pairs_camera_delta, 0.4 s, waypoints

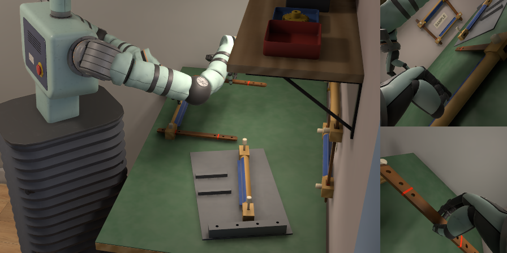R 156 -174 2112, 0 85 53, 30 -50 81, 17, tips 12 25 104, 20 54 105, 5 55 105. L -39 -92 2106, 25 87 43, -90 5 43, 0, tips 18 -36 68, 15 -38 104, 5 -37 63. Base. Camera 1084, -1 -85 -53

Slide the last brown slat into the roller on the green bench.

R: position x=+6 y=-1 z=+70 rotation rx=+0.1 ry=-5.5 rz=-4.1 grip=-15 thumb thumb_x=+2 thumb_y=+20 thumb_z=-8 index index_x=-2 index_y=-10 index_z=-3 middle middle_x=+0 middle_y=-9 middle_z=-3 | L: position x=+0 y=+7 z=+5 thumb thumb_x=+0 thumb_y=-1 thumb_z=+1 index index_x=-1 index_y=-3 index_z=+1 middle middle_x=+0 middle_y=+0 middle_z=+0 | base forward=+0 left=+0 turn_left=+0.0
